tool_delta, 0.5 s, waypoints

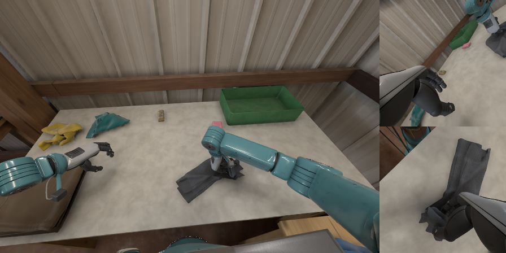R 182 594 298, 82 57 9, -57 82 -6, 30, tips 15 25 124, 21 69 125, 4 72 125. L -316 491 270, 12 97 23, -45 26 -86, 41, tips 15 -19 125, 21 -74 125, 4 -74 125. Base. Head -8 48. Camera 634, 0 74 67, 100 0 0

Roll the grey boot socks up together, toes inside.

R500501483499500499509t501495500i500505500m500505500 L500500500500500500499t500500500i500500500m500500500 E500500
